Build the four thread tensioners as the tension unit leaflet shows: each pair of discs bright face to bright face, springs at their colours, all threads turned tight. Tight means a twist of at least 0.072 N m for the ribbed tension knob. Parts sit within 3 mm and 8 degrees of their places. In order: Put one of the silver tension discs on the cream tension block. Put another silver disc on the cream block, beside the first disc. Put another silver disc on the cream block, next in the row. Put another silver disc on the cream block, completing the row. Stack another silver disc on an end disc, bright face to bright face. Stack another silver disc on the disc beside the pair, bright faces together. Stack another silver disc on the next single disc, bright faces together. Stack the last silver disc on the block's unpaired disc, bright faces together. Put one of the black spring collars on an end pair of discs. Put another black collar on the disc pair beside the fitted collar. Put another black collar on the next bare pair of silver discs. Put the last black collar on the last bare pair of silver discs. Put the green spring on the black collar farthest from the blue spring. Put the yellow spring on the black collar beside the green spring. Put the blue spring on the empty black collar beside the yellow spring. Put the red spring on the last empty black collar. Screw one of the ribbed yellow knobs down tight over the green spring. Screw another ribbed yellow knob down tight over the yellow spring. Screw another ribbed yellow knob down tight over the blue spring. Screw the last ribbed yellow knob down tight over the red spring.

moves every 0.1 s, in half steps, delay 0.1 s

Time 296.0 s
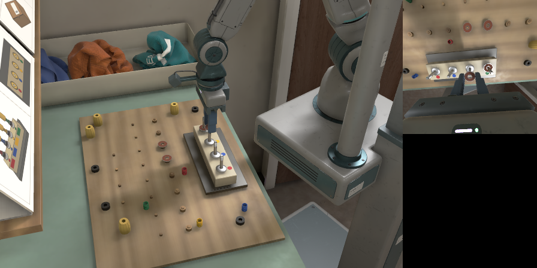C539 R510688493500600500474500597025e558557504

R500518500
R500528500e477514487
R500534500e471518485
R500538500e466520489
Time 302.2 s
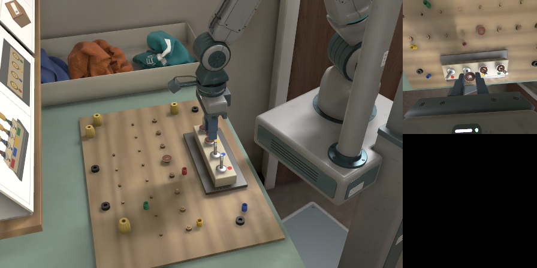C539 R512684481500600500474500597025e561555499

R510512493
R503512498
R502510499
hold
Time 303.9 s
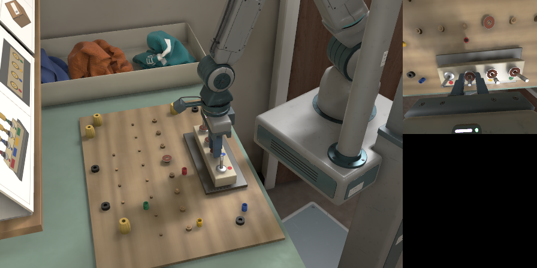C539 R513698480500600499474501597025e550562495

hold
hold
R500502500
R500502500502500499510
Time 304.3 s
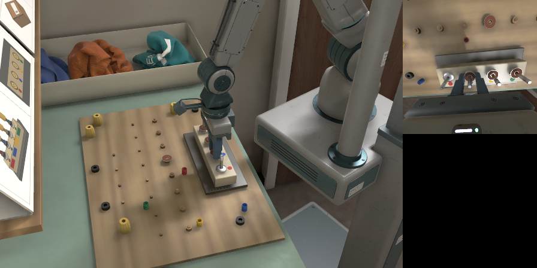C539 R513699480500600499474501597025e550562495

hold
hold
hold
hold
hold
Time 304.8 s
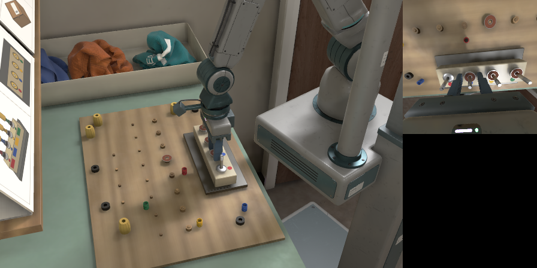C539 R513699480500600500474500597035e550562494

R500478500
R500456500500500500503
R494434502
R486432504
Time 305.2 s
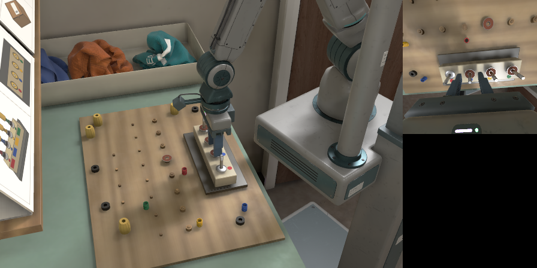C539 R513691480500600500474500597038e556558496

R458458509
R432494514e471516500
R410532516
R401550517
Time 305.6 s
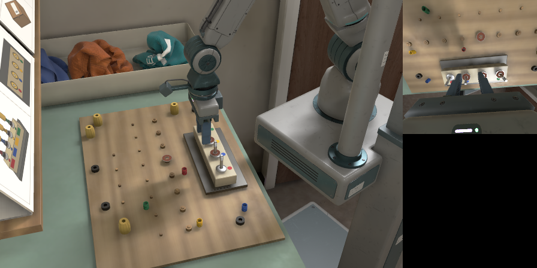C539 R501688483501600500474500597038e552560497

R403558521
R412560520
R437554513
R462544508
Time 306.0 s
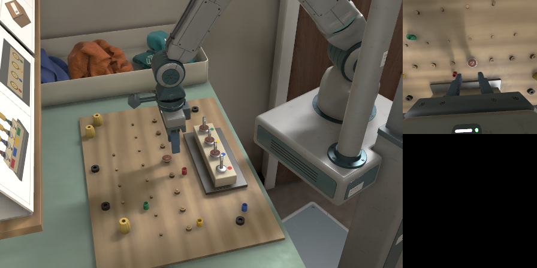C539 R485698486501600500474500597038e539570498

R485530503
R496518501
R499508498
R500502500
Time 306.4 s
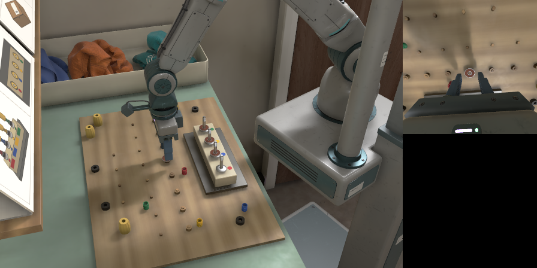C539 R481704486501600500474500597038e533576498

hold
hold
R500512500
R500524500498500501500
R500526500
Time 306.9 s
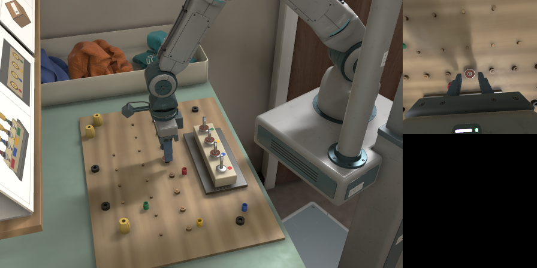C539 R481706486500600500474500597038e531577498

R500516500
R500508500
hold
hold
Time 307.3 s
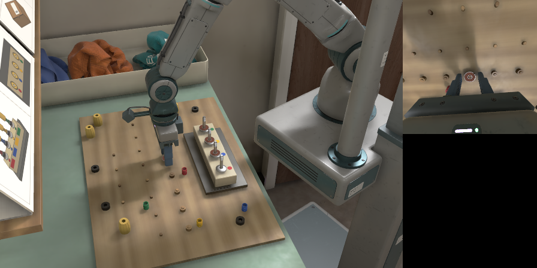C539 R481709486500600500474500597038e530578498

R503498501500500500482
hold
R500500500
hold
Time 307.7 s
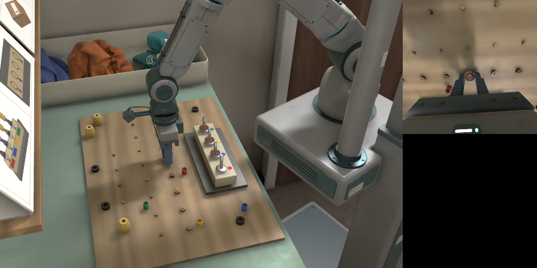C539 R481709486500600500474500597025e530578498

R500500500
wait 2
R500482500
R505460497
R524438486
R548430475
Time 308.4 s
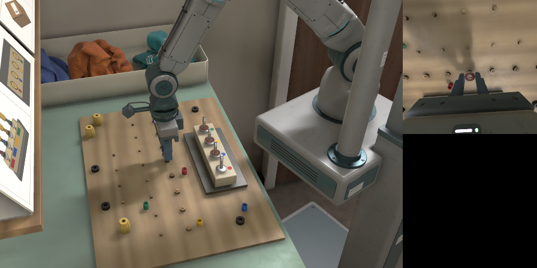C539 R483702486500600500474500597025e535573498

R568434462
R583446455
R591454452502498499500
R591456452
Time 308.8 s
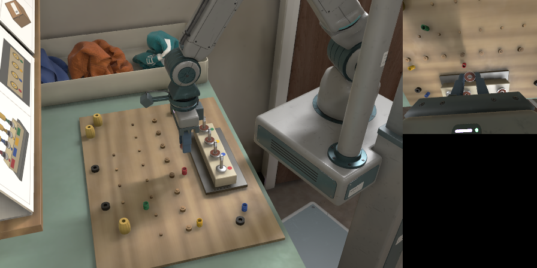C539 R499690477499600500474500597025e550562495

R584462454
R574472460
R557486470
R539498479
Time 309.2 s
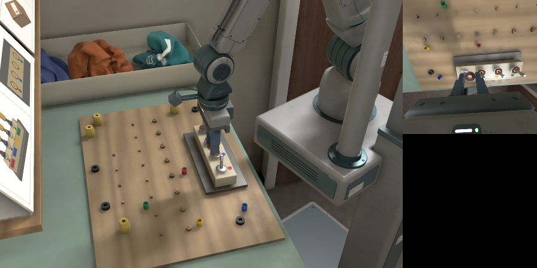C539 R514684469500600500474500596025e562556493

R521508488
R510512493
R504512499
R501510502
